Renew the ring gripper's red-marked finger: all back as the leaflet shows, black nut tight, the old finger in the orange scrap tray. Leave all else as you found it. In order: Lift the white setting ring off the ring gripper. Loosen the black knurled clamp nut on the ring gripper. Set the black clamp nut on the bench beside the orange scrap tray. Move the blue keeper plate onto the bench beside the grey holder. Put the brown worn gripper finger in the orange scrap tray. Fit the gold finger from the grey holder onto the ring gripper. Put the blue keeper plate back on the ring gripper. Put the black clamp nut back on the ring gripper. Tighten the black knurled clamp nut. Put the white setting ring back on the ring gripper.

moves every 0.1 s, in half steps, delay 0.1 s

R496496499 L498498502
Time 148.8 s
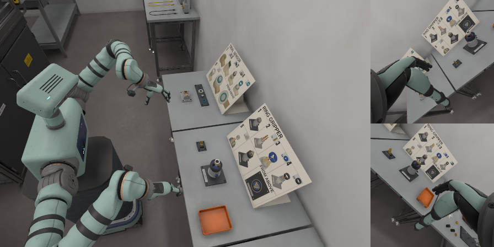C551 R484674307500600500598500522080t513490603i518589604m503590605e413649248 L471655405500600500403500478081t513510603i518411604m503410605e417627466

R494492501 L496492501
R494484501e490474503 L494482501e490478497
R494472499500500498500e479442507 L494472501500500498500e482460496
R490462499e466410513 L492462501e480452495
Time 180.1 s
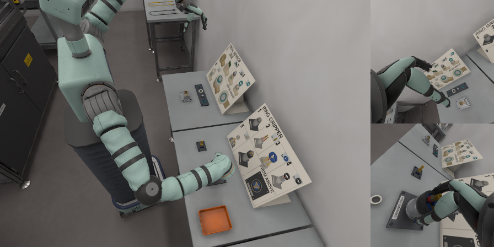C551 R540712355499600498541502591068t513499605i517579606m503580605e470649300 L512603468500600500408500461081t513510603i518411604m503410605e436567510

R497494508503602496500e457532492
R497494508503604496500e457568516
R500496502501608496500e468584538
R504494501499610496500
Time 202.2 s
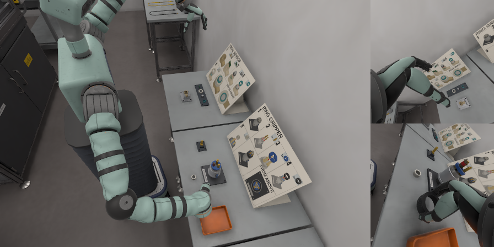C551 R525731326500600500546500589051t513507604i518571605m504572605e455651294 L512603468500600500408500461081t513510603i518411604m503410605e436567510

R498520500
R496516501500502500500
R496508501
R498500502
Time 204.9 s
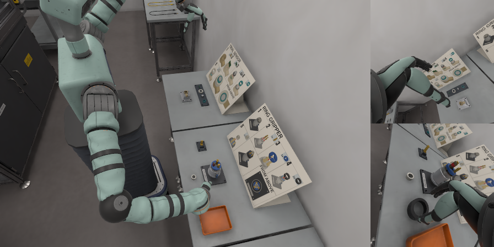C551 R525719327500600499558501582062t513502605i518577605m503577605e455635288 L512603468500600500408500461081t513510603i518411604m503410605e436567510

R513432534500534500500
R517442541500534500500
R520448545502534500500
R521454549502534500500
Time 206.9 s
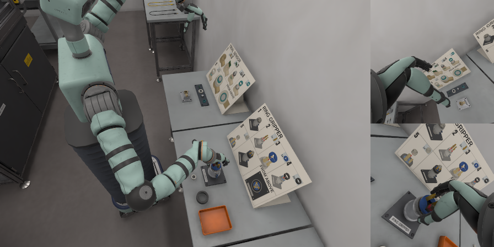C551 R541710356500600500598500519063t512501605i518577605m503577605e469647299 L513603468500600500408500461081t513510603i518411604m503410605e436567510

R500494500500502500500t500502500i500497500m500497500
Rt500504500i500495500m500495500
Ri500495500m500495500
Rt500504500i500495500m500495500
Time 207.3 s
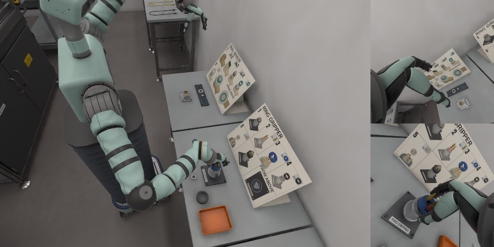C551 R541710356500600500598500518056t513504605i518573605m503573605e469647299 L512603468500600500408500461081t513510603i518411604m503410605e436567510

Rt500504500i500495500m500495500
R498496502t500504500i500495500m500495500
Rt500504500i500495500m500495500
Rt500504500i500495500m500495500
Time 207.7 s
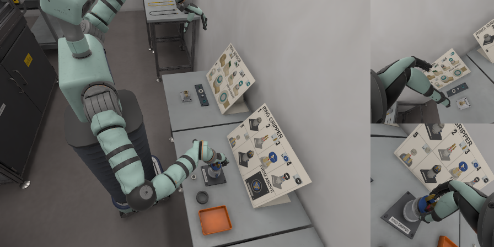C551 R541710356500600500598500518047t513508605i518568605m503568605e469647299 L512603468500600500408500461081t513510603i518411604m503410605e436567510

Rt500504500i500495500m500495500
Rt500499500i500498500m500498500
R498488502t500504500i500498500
R498476502t500509499i500496499m500499499
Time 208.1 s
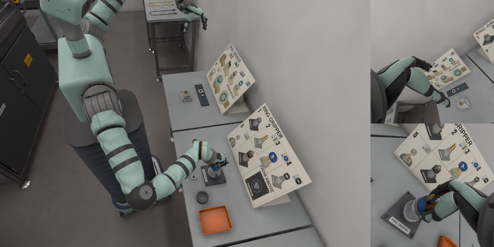C551 R541709356500600500598500518044t513508605i518565605m503565605e469647299 L512603468500600500408500461081t513510603i518411604m503410605e436567510

R498466502t501511499i500495499m500498499
R498460502t501511499i499494499m500496499
R494458503500502502500i499493499
R487456508500508502500
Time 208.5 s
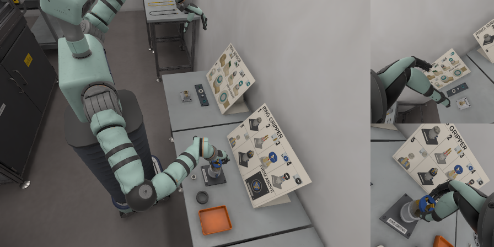C551 R541702356500600500598500518042t513510604i518565605m503565605e470642297 L512603468500600500408500461081t513510603i518411604m503410605e436567510

R473468522500516500500t500510499
R452490540500524500500
R441512550498530500500
R441530550498534500500
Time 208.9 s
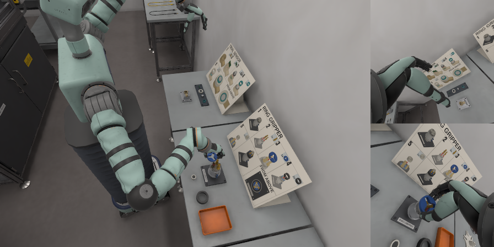C551 R532700364500600500600500500042t513510604i518565605m503565605e471647300 L512603468500600500408500461081t513510603i518411604m503410605e436567510

R445542547500536500500
R452550542500536500500
R457560534500536500500
R462566529500538500500
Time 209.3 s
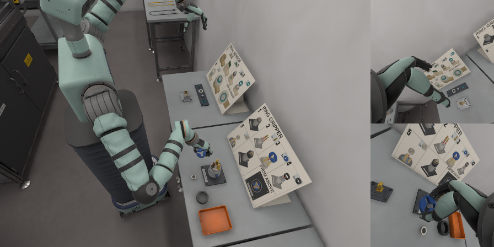C551 R522711373500600500596500472042t513510604i518565605m503565605e468666311 L512603468500600500408500461081t513510603i518411604m503410605e436567510

R468570526498536500500
R475578521498534500500e476554555
R482574512500528500500e482538544
R489560507500522500500e487526533
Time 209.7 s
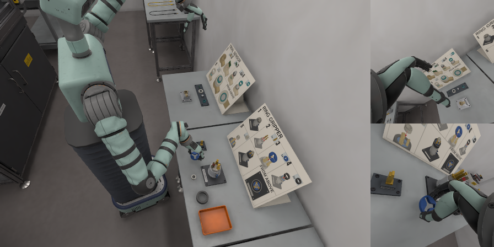C551 R517728377500600500586500449042t513510604i518565605m503565605e462679323 L512603468500600500408500461081t513510603i518411604m503410605e436567510

R494546503500514500500
R498528500
R498514500
R498504500
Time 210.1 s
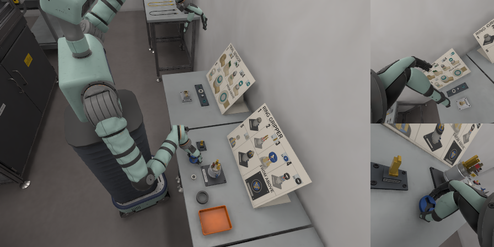C551 R516736377500600500582500443042t513510604i518565605m503565605e462681326 L512603468500600500408500461081t513510603i518411604m503410605e436567510

hold
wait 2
Rt500505500i500497500m500498500
Rt501500500i501500500m500500501
Rt500499500i500501500m500501500
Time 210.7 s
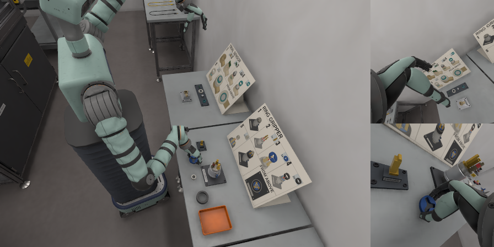C551 R516736377500600500582500443042t513510605i518565605m503565605e462681326 L512603468500600500408500461081t513510603i518411604m503410605e436567510

Rt500499500i500502500m500502500
Rt500498500i499503500m500503500
Rt500497500i500504500m500504500
Rt500492500i500511500m500511500
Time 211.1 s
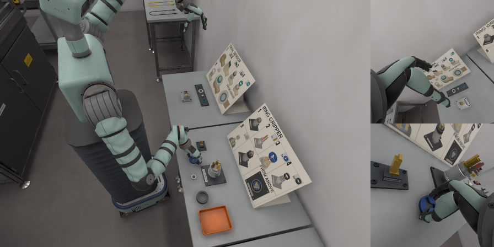C551 R516736377500600500582500443046t513508605i518567605m503566605e462681326 L512603468500600500408500461081t513510603i518411604m503410605e436567510

Rt500491500i500512500m500513500
Ri500512500m500512500
Rt500499500i500506500m501509500
Rt500502500i500499500
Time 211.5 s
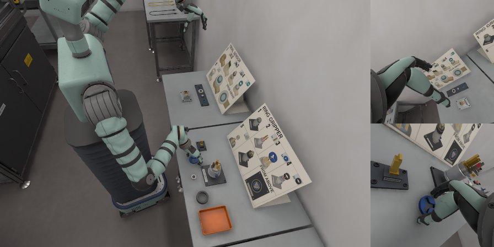C551 R516736377500600500582500443067t513499605i518579605m503578605e462681326 L512603468500600500408500461081t513510603i518411604m503410605e436567510

Rt500505500i500495500m500498500
R498496500t500511501i500491501m500493501
Rt500517500i500488500m500490500
R498494500i500490500
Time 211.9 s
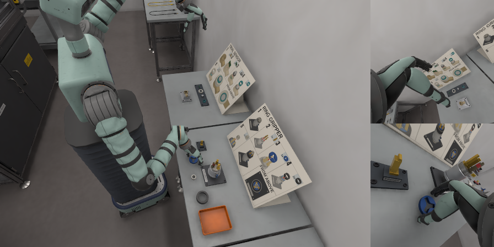C551 R516736377500600500583500444056t513506605i518574606m504577605e461681325 L512603468500600500408500461081t513510603i518411604m503410605e436567510

Rt500507499i500495500m500497500
Rt500502499i500495500m500493500
Rt500495500i500499500m500496501
Rm500497500
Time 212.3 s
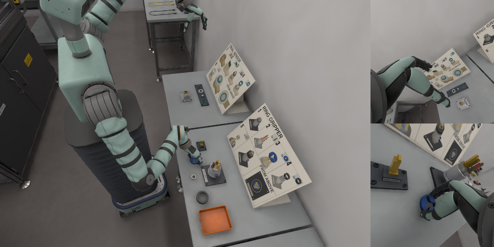C551 R516736377499600500583500444044t513513605i518569606m504569605e461681325 L512603468500600500408500461081t513510603i518411604m503410605e436567510

hold
Rt500494500i500507500m500506500
R498486502t500494500i500508500m500507500
R498468502t500492500i500510500m500510500
